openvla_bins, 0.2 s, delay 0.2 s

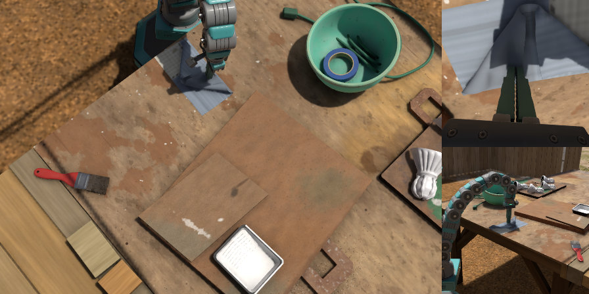R -38 -235 1589, -14 29 94, -39 -89 22, 2. Camera 2256, 6 -31 -95

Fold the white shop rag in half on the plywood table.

126 129 115 117 152 144 17
